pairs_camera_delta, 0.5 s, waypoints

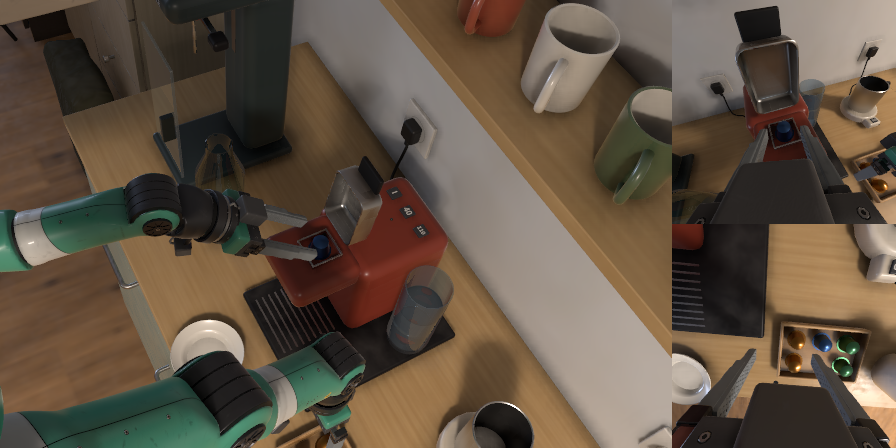R -30 303 1088, -11 54 83, 49 76 -43, 80. L -49 19 1041, 71 18 68, 27 82 -50, 47. Base. Camera 1146, 11 -54 -83

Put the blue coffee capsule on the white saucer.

R: position x=+0 y=+0 z=+0 | L: position x=+24 y=+7 z=+26 rotation rx=-0.2 ry=-0.1 rz=+0.5 grip=-1 | base forward=+0 left=+0 turn_left=+0.0
